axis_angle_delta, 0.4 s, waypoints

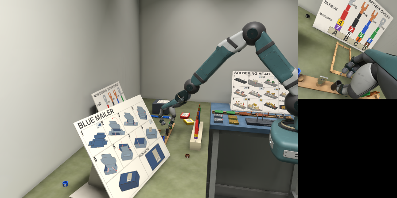R 638 -10 893, 2 10 -99, 98 -19 0, 28, tips 15 26 124, 24 69 125, 6 68 125. Base. Camera 216 1156 1339, 40 -88 -25, -91 -41 0

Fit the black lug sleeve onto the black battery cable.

position: 0.0 -0.1 -2.1; rotation: -0.26 -0.87 -0.43 0.2; gripper: 2.8; thumb: 0.0 0.0 0.0; index: 0.0 0.0 0.0
base: 0.0 0.0 0.0
